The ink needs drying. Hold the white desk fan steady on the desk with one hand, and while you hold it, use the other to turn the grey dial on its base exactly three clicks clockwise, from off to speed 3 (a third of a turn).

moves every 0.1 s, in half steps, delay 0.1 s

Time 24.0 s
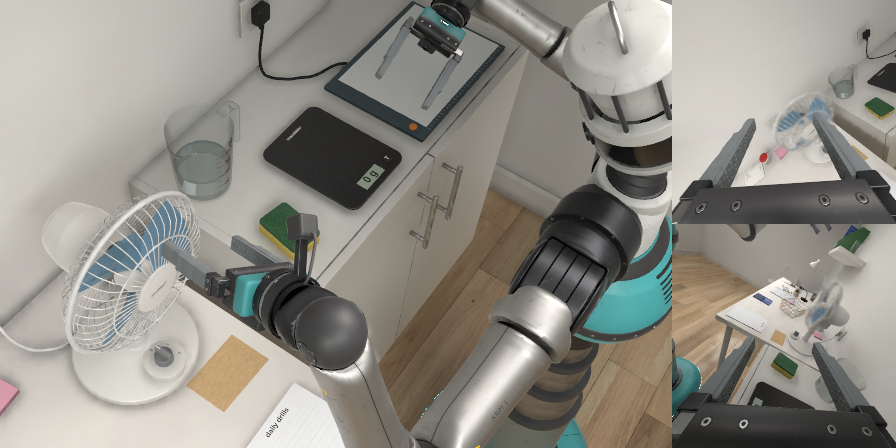C554 R542771515452528417415464538080e628777536 L473720399440540569579543544080e536756345

hold
L500502500
R500498500e499504502 L500508500e500508500
Re498510503 L500518500e500516500
Re495516506 L500524500e500524500
Re494518508 L500528500e500530500
Re494522508 L500534500e500534500
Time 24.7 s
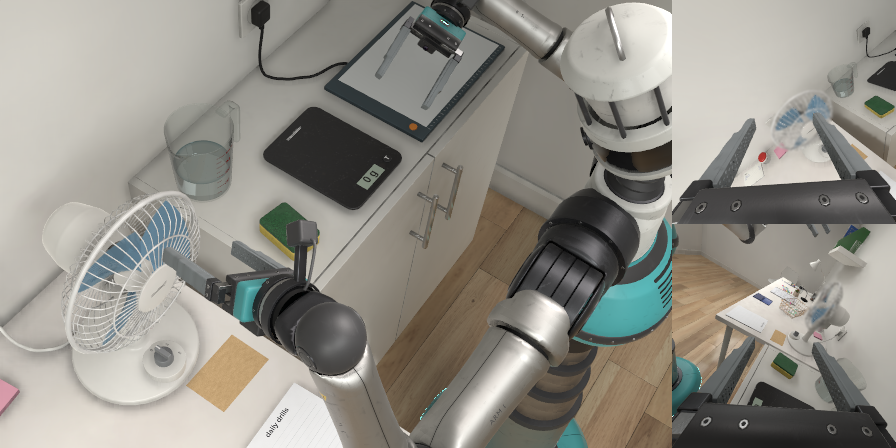C554 R542771515452528417415464538080e627780537 L473724399440540569579543544080e536761345

Re492524507 L500538500e500536500
Re491524508 L500538500e500538500
Re491522508 L500538500e500538500
R500500500e492520507 L500536500e500536500
Re492518507 L500532500e500532500
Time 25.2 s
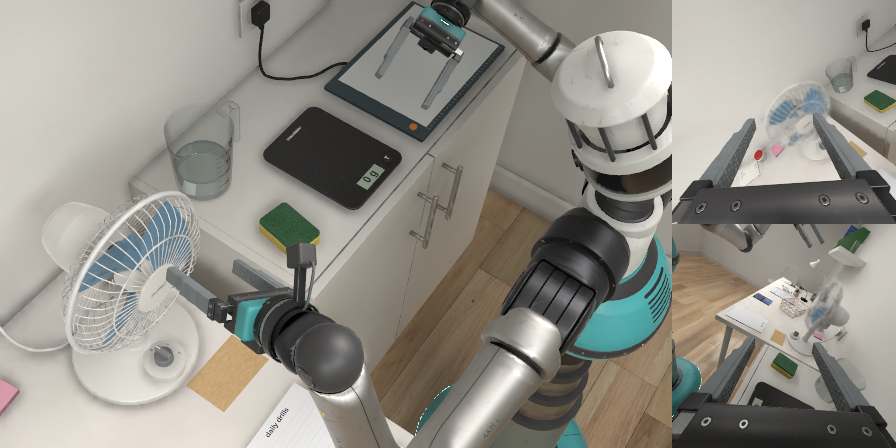C554 R542771515452528417415464538080e624786539 L473734399440540569579543544080e536772345

R500502500e493516505 L500526500e500526500
Re495512503 L500520500e500520500
L500512500
hold
hold
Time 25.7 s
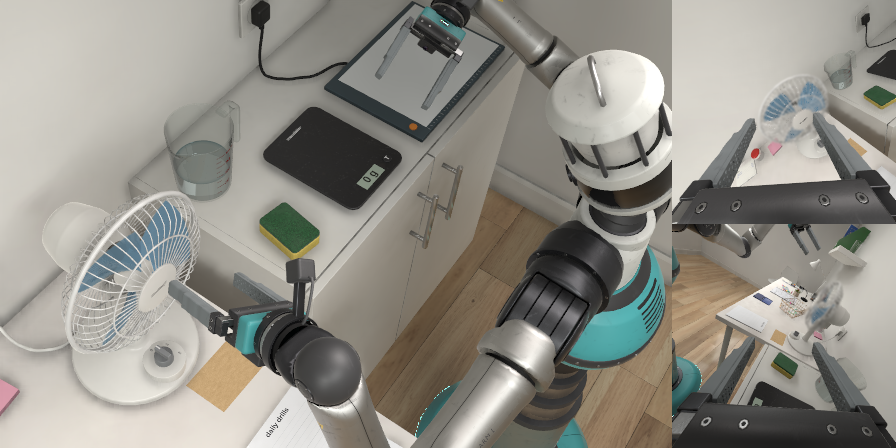C554 R542771515452528417415464538080e623789540 L473740399440540569579543544080e536776345

hold
hold
R483498486501502498500 L498524503501500498466
R462494470500504497500 L494550508502498497500
R441490453501506496500 L488576511505498497500
R428486445502508494500 L487592513507498495500
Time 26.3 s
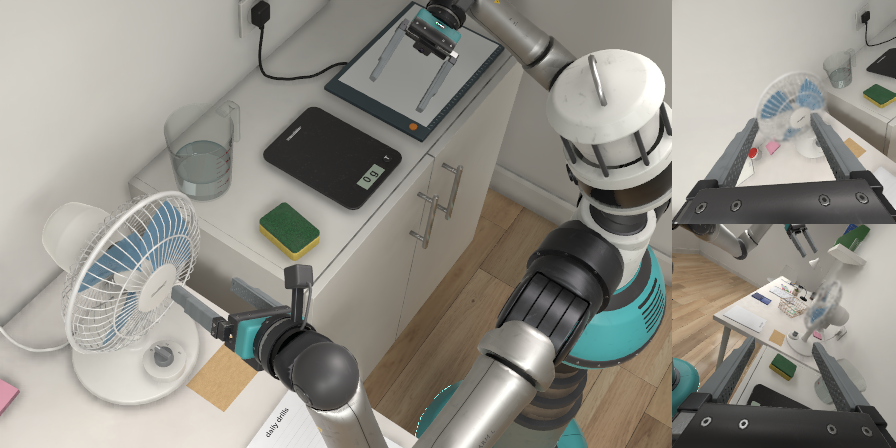C554 R537771511451528418415465539080e618788539 L472747400440540569579542545064e538785347

R423484439502508494500 L489600514507496495500
R423484439501510496500 L488600516507496495500
R422484440499510494500 L486600517507498495500
R422486440501512493500 L485600516505498494500
R421486439502512494500 L485600516506496492500
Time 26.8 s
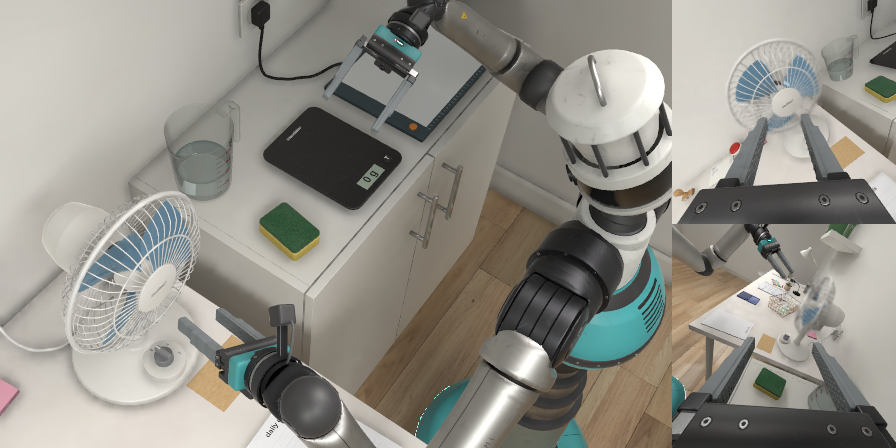C554 R518767496447532422416469545080e605785536 L469771404440539570579536549046e545802353

R422488440502512494500 L486600517508496493500e543552524
R422488440501512493500 L485600519508496493500
R422490440502514491500 L483600518509496492500
R421490442502514491500 L482598519509496492500
R421492442502514491500 L481600521509494492500
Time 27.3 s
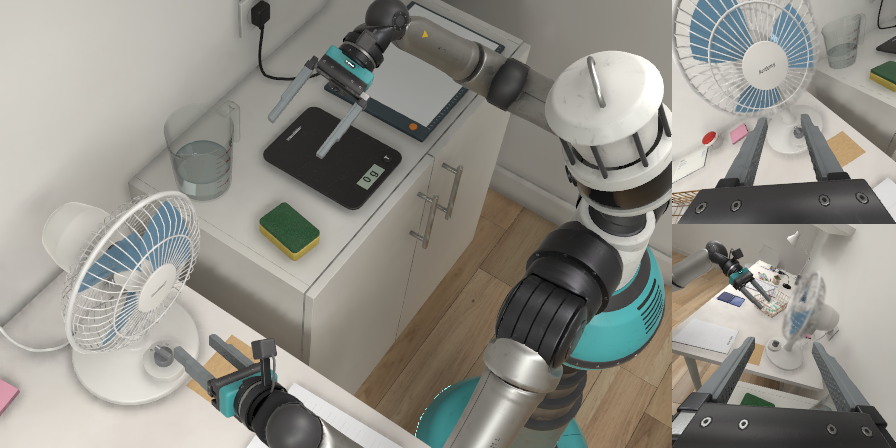C554 R497763480441537428419475553080e588778528 L465798408440538570580526554046e555815361

R421496442503516490500 L480598525510494490500
R421498442502520488500 L477594525512494489500
R421502445501524486500 L474592530516492487500
R426508449502524484500 L471586533517490485500
R445512464503522487500 L474560530516492487500
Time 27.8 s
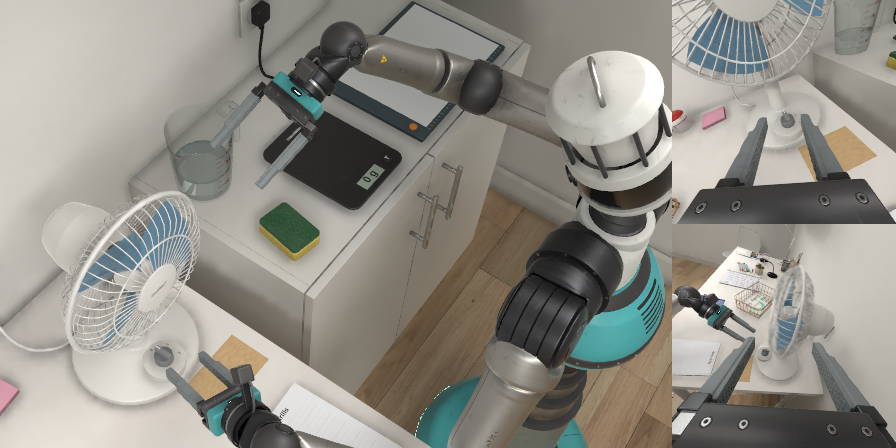C554 R473763462435546440427483566080e569764510 L458827416440535571578510561046e559824374

R468512479503516490500 L480532522512494489500
R487508494501510496500 L490512513506496492500
hold
R499502502
R499500502
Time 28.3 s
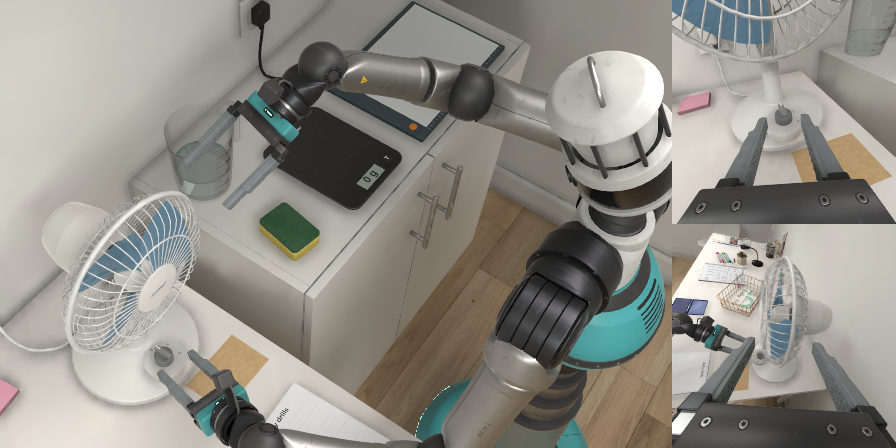C554 R467765458432551447433486573080e567762506 L454834420439534572576500565046e557825378

hold
hold
Le502488468
Le501474437
L501502498e499464425
